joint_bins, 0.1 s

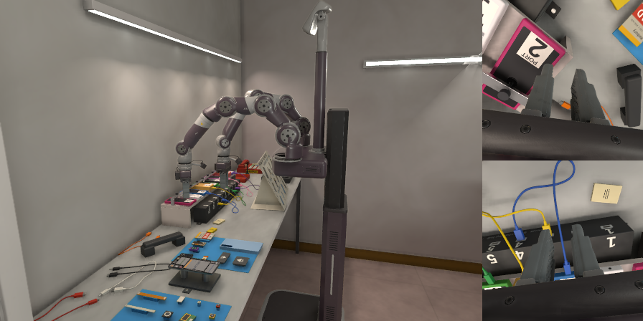R joints -38 38 30 80 0 32 37, 402 79 969, 0 0 -100, -2 100 0, 24. L joints 10 39 40 60 1 41 19, 522 268 966, 0 -1 -100, -49 87 -1, 25. Torso joints 828. Base. Camera -142 1522 1408, 29 -94 -20, -96 -30 -1

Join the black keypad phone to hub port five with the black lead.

128 128 128 128 128 128 128 66 128 128 128 128 128 128 128 67 128 128 153 128
